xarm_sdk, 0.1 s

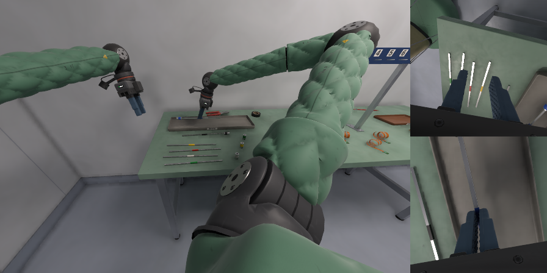R 486 -721 868, 24 15 -96, 54 -84 1, 5. L 601 -425 989, -33 5 -94, 48 -85 -21, 32. Camera 101 -87 1230, 40 -72 -56, -88 -48 0
right.set_servo_cartesian([486.1, -721.5, 867.6, 179.6, -16.1, 32.8])
right.set_gripper_position(39)
left.set_servo_cartesian([600.8, -425.4, 988.5, -167.5, 14.9, 32.3])
left.set_gripper_position(246)

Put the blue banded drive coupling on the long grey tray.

right.set_servo_cartesian([487.7, -735.6, 840.2, 179.9, -15.9, 32.7])
right.set_gripper_position(0)
left.set_servo_cartesian([600.9, -425.4, 988.6, -167.5, 14.8, 32.3])
